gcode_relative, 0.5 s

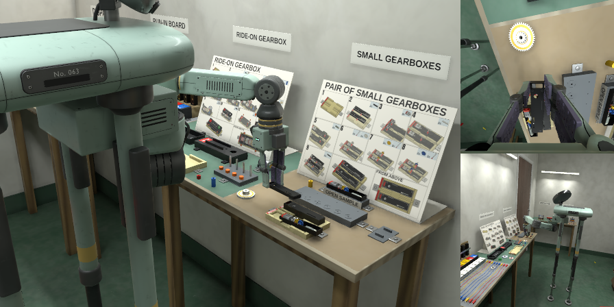R 584 4 74, -3 -9 -100, 99 -16 -1, 24. Base. Camera -261 -836 628, 59 71 -37, 77 -64 -1

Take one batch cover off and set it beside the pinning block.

G91 G1 X40.0 Y82.0 Z-24.1 A4.0 B-1.1 C7.1 S0.0
